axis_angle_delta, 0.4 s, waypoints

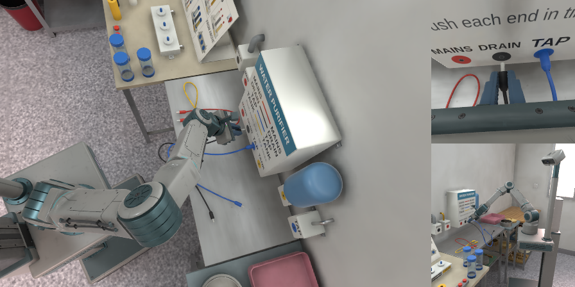R 668 -44 172, 69 -20 -70, -29 -96 -1, 13. Base. Camera 336 -258 1033, 26 23 -94, 84 -53 10

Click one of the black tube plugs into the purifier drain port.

position: 1.0 -0.3 0.3; rotation: 0.31 0.94 0.12 8.0; gripper: 0.0
base: 0.0 0.0 0.0
